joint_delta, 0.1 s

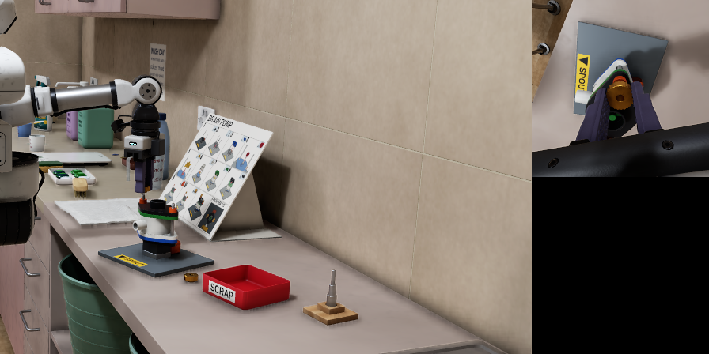R joints -91 111 75 102 67 98 -146, 621 265 1077, 1 0 -100, 77 64 1, 26. Torso joints 615. Base. Camera -60 -1390 1434, 51 84 -18, 86 -51 6

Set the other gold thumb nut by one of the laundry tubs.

R497503488487496515540474
